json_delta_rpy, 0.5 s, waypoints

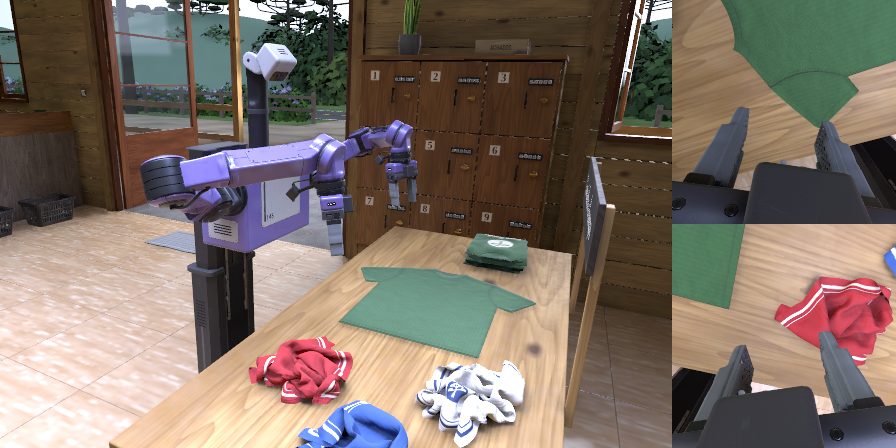R 440 -229 1053, 15 0 -99, 48 -87 7, 61. L 414 279 1053, 15 0 -99, -46 -89 -7, 61. Base. Camera 915 -1132 1414, -45 85 -29, 88 47 2

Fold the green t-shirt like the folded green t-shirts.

{"right": {"position": {"x": -7.9, "y": 52.2, "z": -86.6}, "rotation": {"roll": -1.3, "pitch": 3.8, "yaw": 27.6}, "grip": 0.52}, "left": {"position": {"x": -35.8, "y": -25.7, "z": -86.8}, "rotation": {"roll": 0.9, "pitch": 3.8, "yaw": -26.3}, "grip": 0.52}, "base": {"forward": -0.2, "left": 0.0, "turn_left": 0.0}}
